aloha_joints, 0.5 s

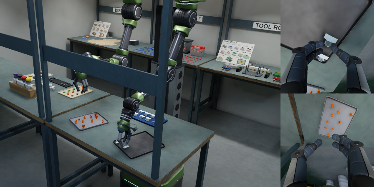R joints -4 16 94 -41 -104 -105, 563 -260 1048, 0 0 -100, -10 100 0, 26, tips 0 -22 145, 12 21 147, -12 21 147. L joints -4 21 55 -7 -39 -167, 634 187 857, -5 -2 -100, 99 9 -5, 20, tips 0 19 146, 12 -18 146, -12 -18 146. Torso joints 800. Base. Camera 1707 1076 1727, -75 -55 -37, -60 80 4
[-0.070, 0.369, 0.953, -0.124, -0.681, -2.908, 0.16, 0.000, 0.019, 0.146, 0.012, -0.018, 0.146, -0.012, -0.018, 0.146, -0.065, 0.281, 1.639, -0.723, -1.816, -1.825, 0.20, 0.000, -0.022, 0.145, 0.012, 0.021, 0.147, -0.012, 0.021, 0.147, 0.800, 0.000, 0.000, 0.000]

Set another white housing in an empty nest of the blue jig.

[-0.070, 0.390, 0.873, -0.135, -0.623, -2.894, 0.16, 0.000, 0.019, 0.146, 0.012, -0.018, 0.146, -0.012, -0.019, 0.146, -0.065, 0.280, 1.639, -0.723, -1.816, -1.825, 0.21, 0.000, -0.022, 0.145, 0.012, 0.021, 0.147, -0.012, 0.021, 0.147, 0.800, 0.000, 0.000, 0.000]
